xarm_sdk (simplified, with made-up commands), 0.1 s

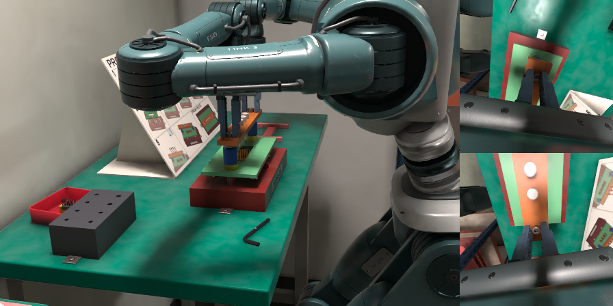R 310 -136 147, 0 0 -100, 99 15 0, 16. L 308 54 148, 0 0 -100, 100 6 0, 11. Base. Camera 38 1051 456, 25 -91 -32, -97 -25 -3
right.set_servo_cartesian([309.5, -135.8, 147.2, -179.9, -0.2, 98.8])
right.set_gripper_position(123)
left.set_servo_cartesian([308.2, 54.0, 147.9, -179.9, -0.1, 93.5])
left.set_gripper_position(89)
base.move(0.0, 0.0, 0.0)

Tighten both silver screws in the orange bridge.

right.set_servo_cartesian([309.5, -135.9, 147.2, -179.9, -0.2, 98.8])
right.set_gripper_position(207)
left.set_servo_cartesian([308.2, 53.9, 147.9, -179.9, -0.1, 93.5])
left.set_gripper_position(205)
base.move(-0.2, 0.1, 0.0)
